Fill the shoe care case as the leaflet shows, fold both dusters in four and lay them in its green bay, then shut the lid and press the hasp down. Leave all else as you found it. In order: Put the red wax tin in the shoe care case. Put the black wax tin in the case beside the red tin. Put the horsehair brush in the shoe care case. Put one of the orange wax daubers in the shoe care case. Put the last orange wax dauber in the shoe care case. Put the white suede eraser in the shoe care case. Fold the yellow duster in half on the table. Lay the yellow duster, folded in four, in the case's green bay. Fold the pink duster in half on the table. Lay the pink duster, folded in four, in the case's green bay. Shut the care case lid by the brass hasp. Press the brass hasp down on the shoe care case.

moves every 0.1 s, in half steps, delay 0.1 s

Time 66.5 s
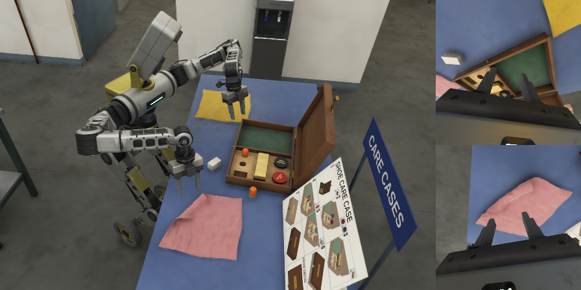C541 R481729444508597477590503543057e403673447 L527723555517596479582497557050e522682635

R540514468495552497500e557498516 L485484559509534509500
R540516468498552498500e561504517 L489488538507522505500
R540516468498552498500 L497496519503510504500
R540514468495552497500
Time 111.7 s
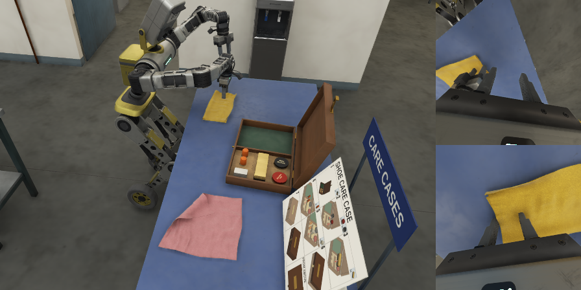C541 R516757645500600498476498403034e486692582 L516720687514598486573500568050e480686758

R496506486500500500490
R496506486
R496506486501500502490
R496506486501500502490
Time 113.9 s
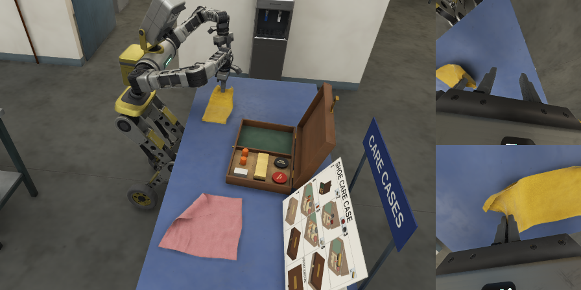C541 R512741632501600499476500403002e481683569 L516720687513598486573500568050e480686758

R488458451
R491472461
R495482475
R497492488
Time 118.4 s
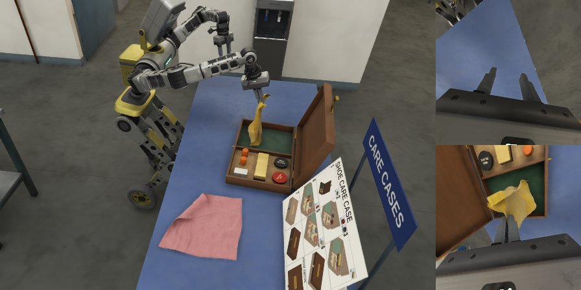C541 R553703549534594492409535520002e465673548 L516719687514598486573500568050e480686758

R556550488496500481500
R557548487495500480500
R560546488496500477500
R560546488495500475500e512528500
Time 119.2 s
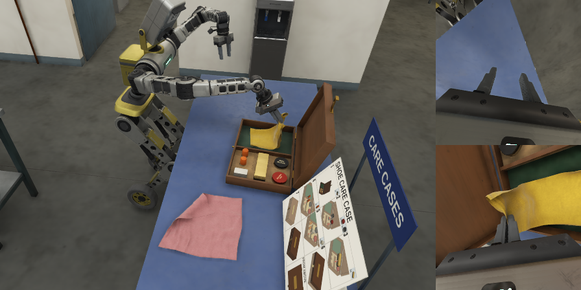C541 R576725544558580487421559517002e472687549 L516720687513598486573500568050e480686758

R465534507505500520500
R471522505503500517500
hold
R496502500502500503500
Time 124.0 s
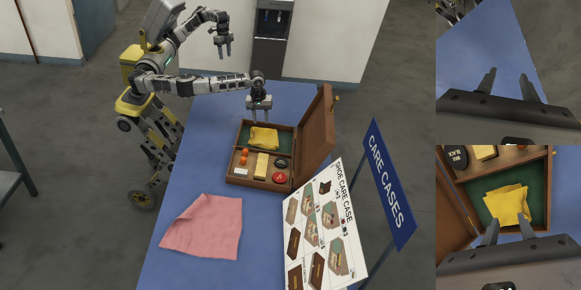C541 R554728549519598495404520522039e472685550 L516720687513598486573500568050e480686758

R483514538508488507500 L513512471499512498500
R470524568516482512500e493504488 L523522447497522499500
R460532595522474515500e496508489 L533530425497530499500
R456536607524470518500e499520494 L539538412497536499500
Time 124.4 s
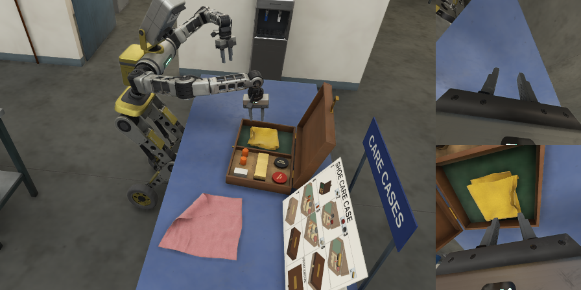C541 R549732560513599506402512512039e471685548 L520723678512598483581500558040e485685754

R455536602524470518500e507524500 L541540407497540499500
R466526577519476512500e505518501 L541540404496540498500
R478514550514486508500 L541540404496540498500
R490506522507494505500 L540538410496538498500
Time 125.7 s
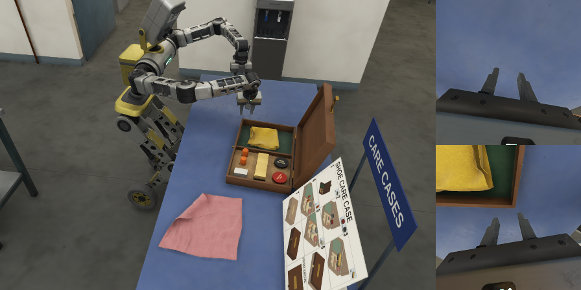C541 R540739581498597524400500492039e472690548 L536739641502597475600500508040e507688721

B500500490
B500500482
B500500474
R499500498 B500500467
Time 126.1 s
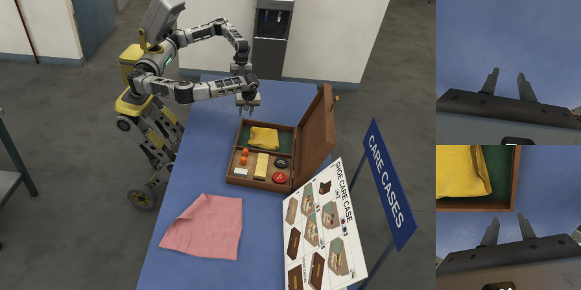C541 R538739578499597524400500495039e469690546 L536739637501597475600500505040e510688718

L499500498 B500500461
B500500454
R499500498 B500500448
B500500443
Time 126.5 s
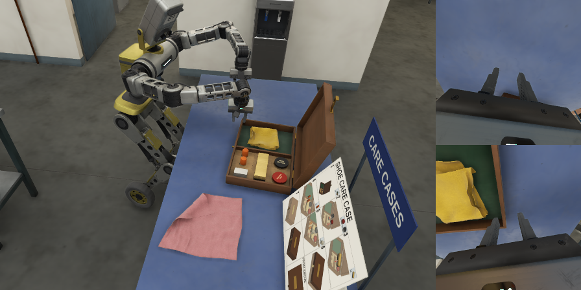C541 R529739563502597524400500507039e457690540 L533739622498597475600500493040e517688706

B500500438
B500500433
L500500497 B500500428
B500500425
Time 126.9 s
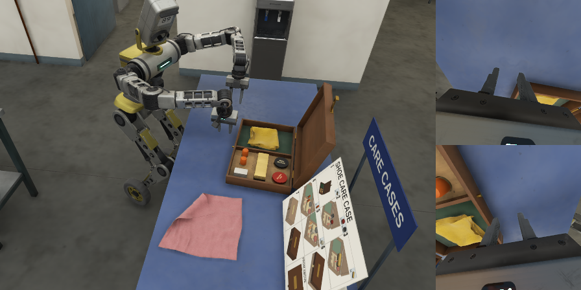C541 R511739542506597524403500526039e435690534 L527739600494597476597500474040e526688685

B500500423
R498500499 B500500421
B500500419
B500500418
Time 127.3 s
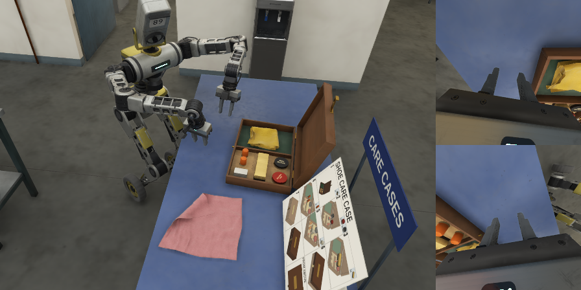C541 R483739522512597521412500548039e408690532 L512739574488597478588500452040e532688657

B500500418
B500500418
B500500420
B500500422
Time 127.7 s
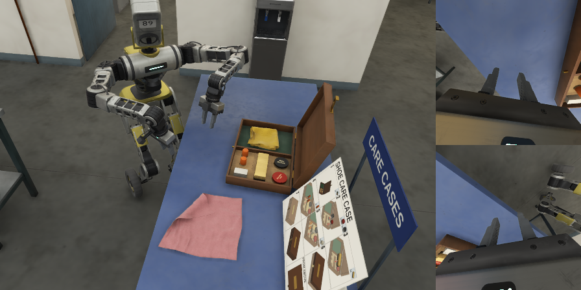C541 R449739509517597518427500569039e378690537 L490739552483597482573500432040e530688627

B500500424
B500500427
R502500500 B500500432
R502500500 B500500436
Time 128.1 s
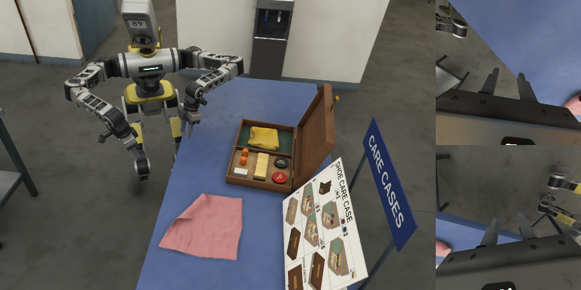C541 R415739504520597513445500584039e353690548 L465739536480597486555500416040e522688600

B500500441
B500500446
L502500502 B500500452
B500500458
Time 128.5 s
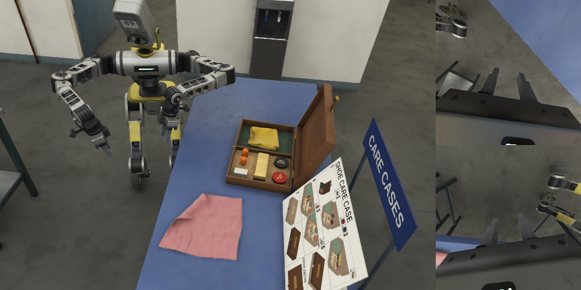C541 R389739506523597509462500592039e336690561 L444739529477597490538500408040e512688581

R502500500 B500500465
B500500472
B500500480
L502500499 B500500487
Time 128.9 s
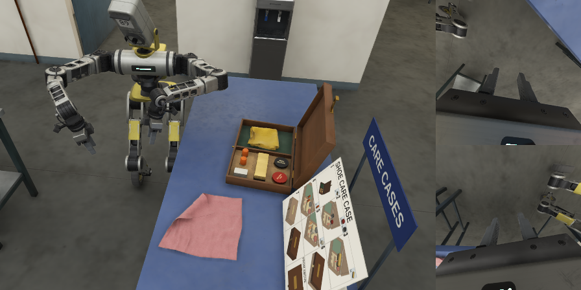C541 R373739510523597507472500596039e327690570 L431739526476597493528500404040e504688570

R502500499
B503500499
B508500500
B515500500
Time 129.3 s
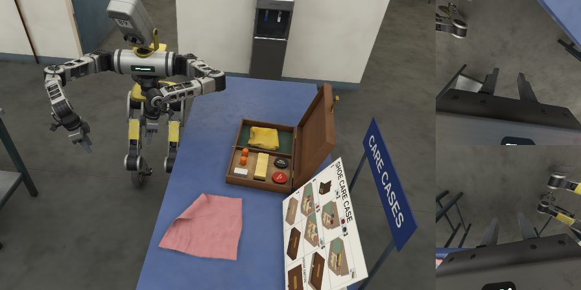C541 R370739510524597506475500597039e325690570 L428739525476597493526500403040e502688567

B523500500
B530500500
B536500500
B542500500
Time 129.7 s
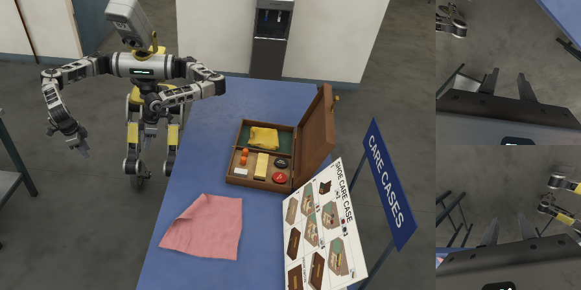C541 R370739501523597506475500597039e325690562 L428739516476597493526500403040e501688558

B547500500
B552500500
B557500500
B561500500
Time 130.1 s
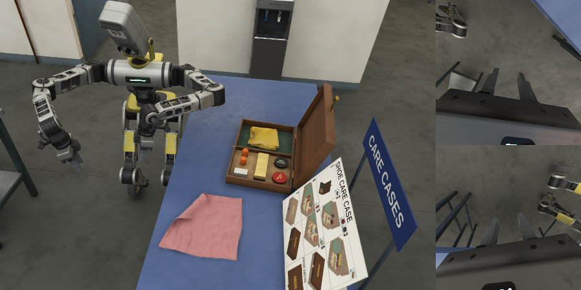C541 R369739480523597506475500597039e324690542 L427739495476597493526500403040e500688538

B564500500
B566500500
B568500500
L500500500 B570500500
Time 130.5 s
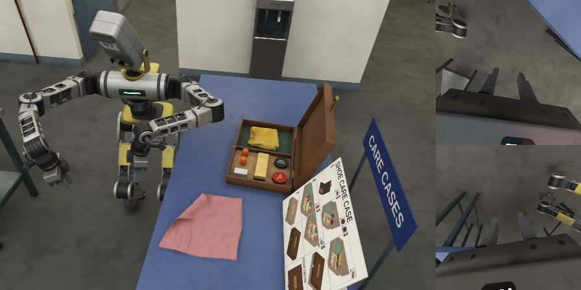C541 R367739452523597506475500597039e323690513 L425739467476597493526500403040e499688510

B571500500
B571500500
B570500500
B568500500
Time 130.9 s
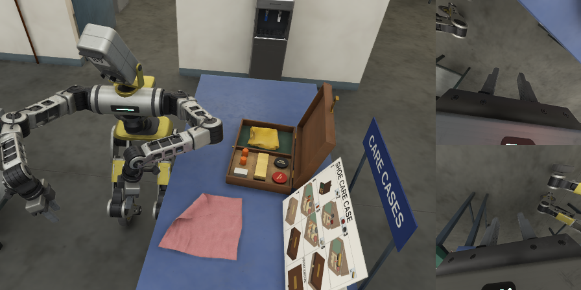C541 R366739421523597506475500597039e321690482 L424739436476597494526500403040e498688478

B566500500
B563500500
B560500500
B556500500
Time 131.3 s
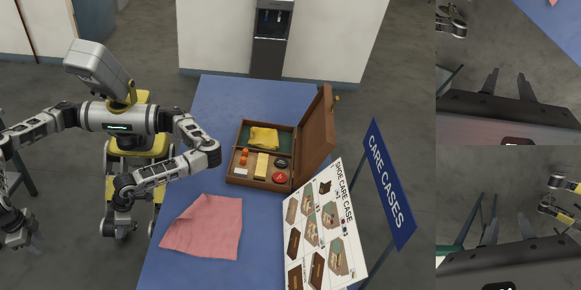C541 R364739391523597506475500597039e320690452 L422739406476597494526500403040e496688449

B551500500
B546500500
B540500500
B534500500
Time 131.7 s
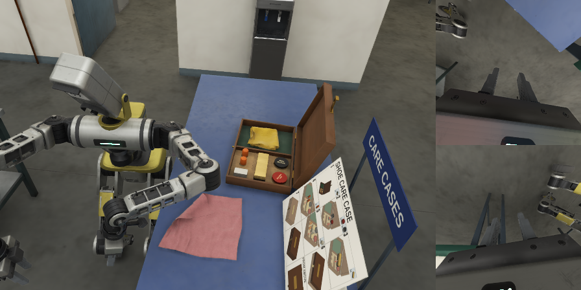C541 R363739368523597506475500597039e318690429 L421739383476597494526500403040e495688426

B528500500
B522500500
B515500500
B508500500
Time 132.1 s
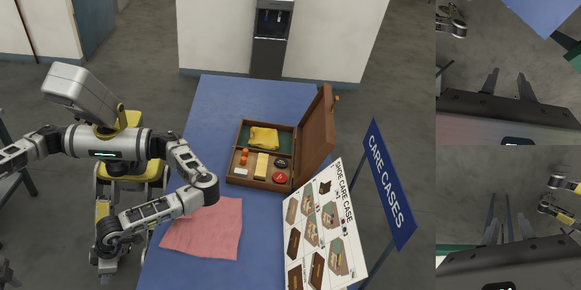C541 R363739355523597506475500597039e318690416 L420739370476597494526500403040e494688413

B502500502
B499500507
B499500516
B500500525
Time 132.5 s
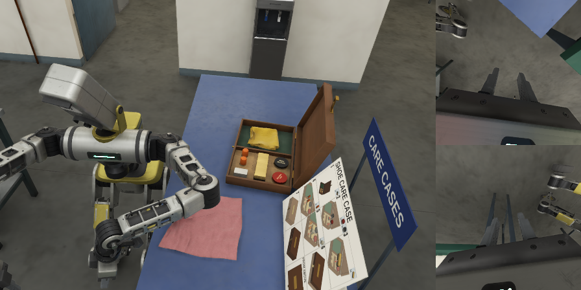C541 R364739353523597507474500597039e318690414 L421739369476597493526500404040e495688412

R504500499 L502500499 B501500533
B501500540
L502500501 B500500548
B500500554
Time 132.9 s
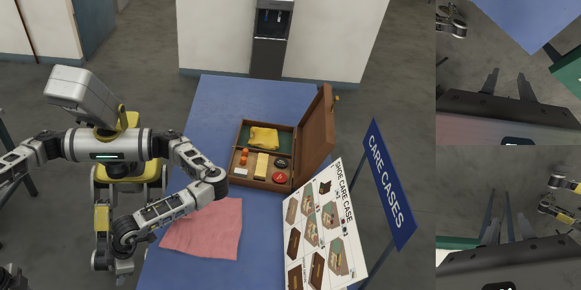C541 R378739349523597509465500594039e327690405 L433739371477597491536500407040e502688421

B500500560
B500500566
R502500500 L502500500 B500500571
B500500574
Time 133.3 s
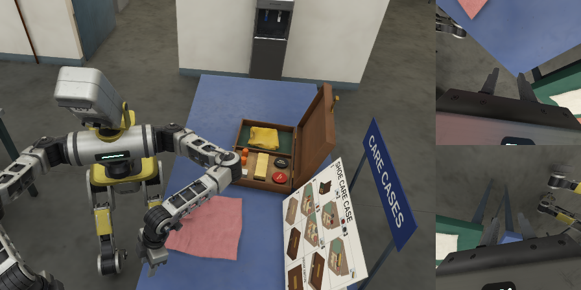C541 R408739347520597513446500584039e349690389 L458739379479597486555500416040e516688446

B500500577
B500500579
B500500580
B500500581
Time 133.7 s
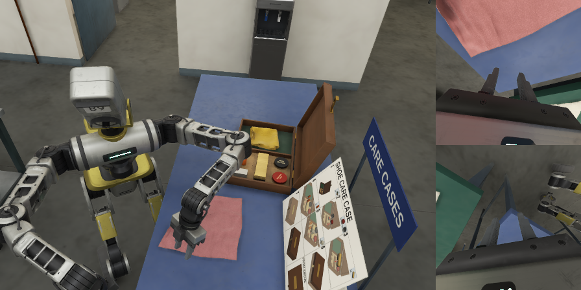C541 R438739350517597517429500571039e369690381 L480739393483597482571500429040e523688467

B500500581
B500500579
B500500576
B500500573
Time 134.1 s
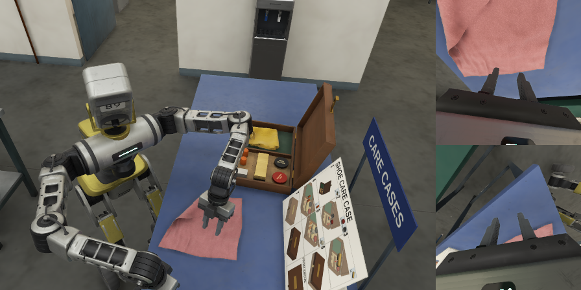C541 R472739363512597521414500551039e397690375 L502739414488597479586500449040e525688496

B500500569
B500500564
B500500559
B500500553
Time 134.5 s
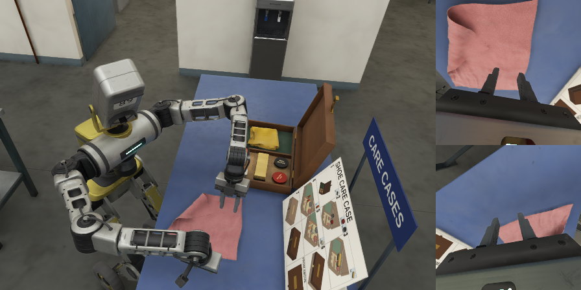C541 R497739380507597523405500532039e422690376 L516739437492597476595500469040e521688522

B500500546
R499500499 L499500499 B500500538
B500500530
R499500499 L500500497 B500500523
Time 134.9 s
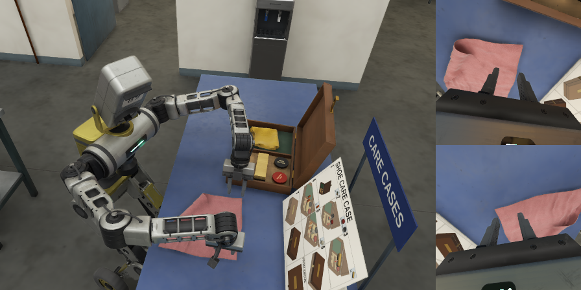C541 R512739394504597524402500517039e438690379 L523739453496597475599500483040e515688538

R499500499 B500500515
R499500499 L499500499
L499500499
hold
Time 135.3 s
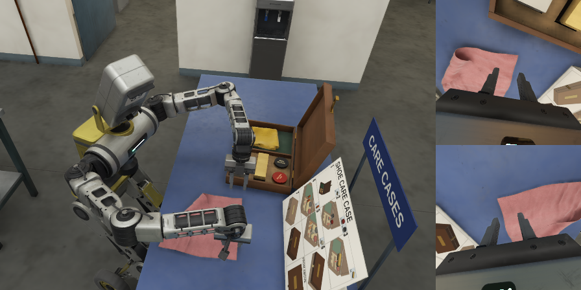C541 R517739400503597524401500513039e443690381 L524739459497597475599500488040e513688543

hold
R500500500
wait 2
R507508496 L507508496
R512516492 L512518492
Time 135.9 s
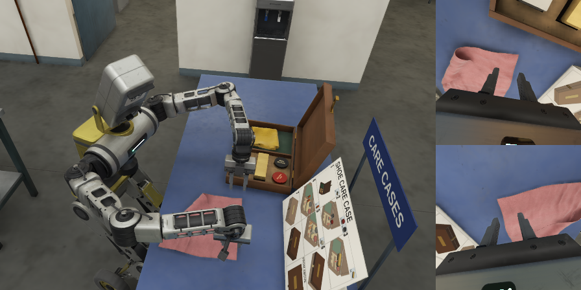C541 R516739399503597524401500513039e443690381 L524739458497597475599500487040e513688543

R515520492 L515522489
R515518492 L513518491
R509510495 L506512495
hold
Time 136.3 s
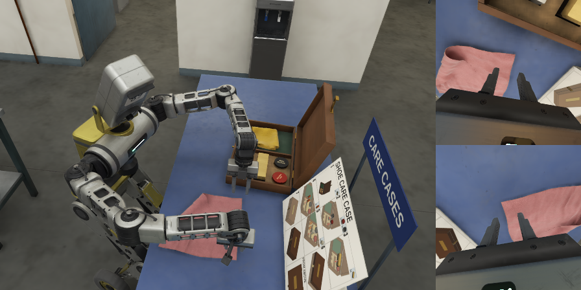C541 R519743397503597524401500513039e446693383 L527743457497597476599500487040e513690541

R500500500
hold
hold
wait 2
R500510503501500499500 L501508501
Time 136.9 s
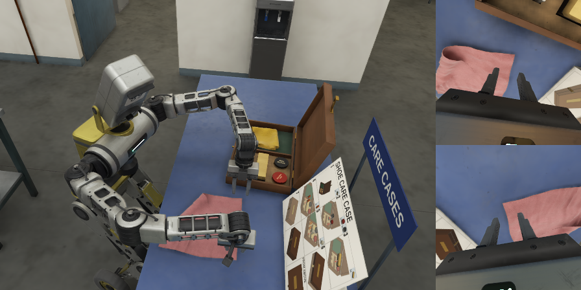C541 R520743397503597524401500513039e446693383 L527743456497597475599500487040e513691540

R500520506 L500518503
R500532506 L498532504
R498540507500498500500 L497540505
R498540504 L496540504
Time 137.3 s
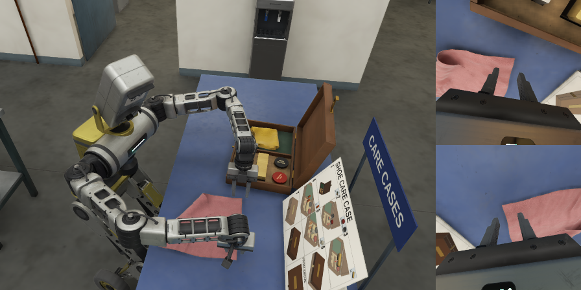C541 R520749398503597525401500513039e446695382 L527749457497597476599500488040e514692541

R499536501 L497536503
R500528500 L499528501
R500522500 L500522500
R500512500 L500512500
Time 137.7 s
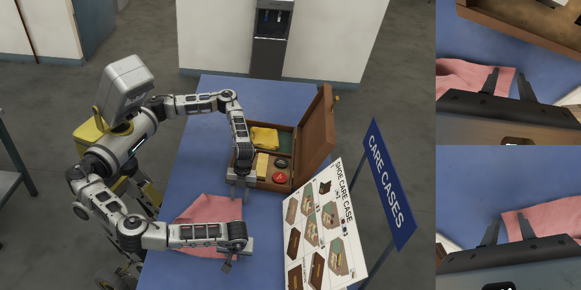C541 R519756399503597525401500512040e446700382 L527756458497597475599500488040e514697542

hold
hold
R500506500500500500460 L500504500500500500460
hold
hold
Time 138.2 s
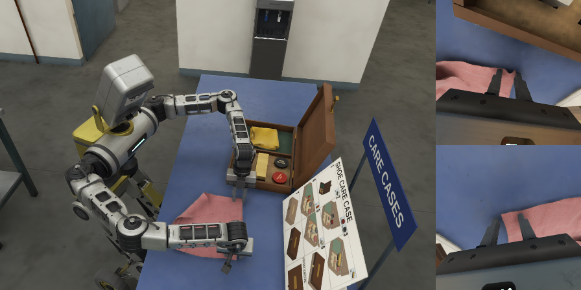C541 R519756399503597525401500512026e446700382 L526756457497597475599500487011e514697542

R500506500
hold
hold
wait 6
R497492500e499488499 L499490501e499486499
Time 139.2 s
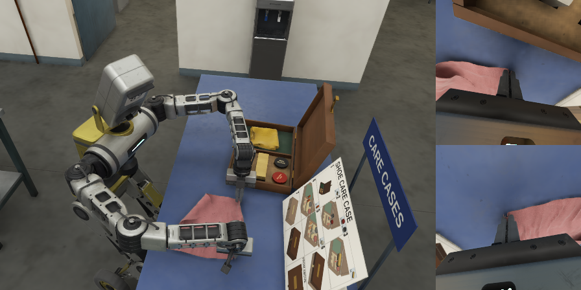C541 R519756399504597525401501512002e445700381 L526756457497597475599500487002e514697542

R493476501 L494472503
R489446502 L487446501
R481426503 L483426502
R469416501500504500500 L477416502501502501500
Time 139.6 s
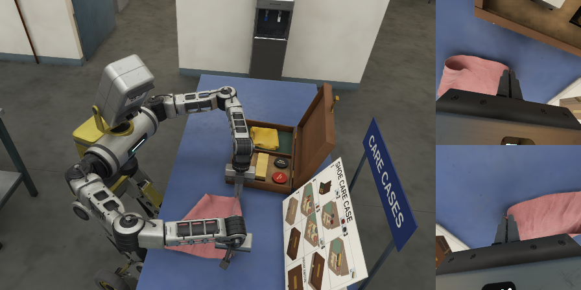C541 R517748399504597525401501512002e444696380 L525748458497597475599500488002e514693542

R456416502501506501500e462452478 L470414500501506501500
R440416502501510501500 L458416498500510500500e489454499
R426416505499512501500 L450418499500512500500
R418416504500514500500 L448418499500514500500
